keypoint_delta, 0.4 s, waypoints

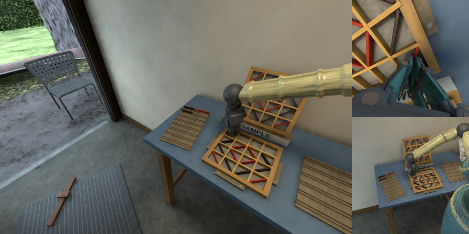R 270 571 556, 20 98 3, -12 -1 99, 5. Base. Camera 608, -3 64 77, 100 4 0

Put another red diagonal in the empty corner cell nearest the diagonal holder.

R500500501502500483499500512 B500500500
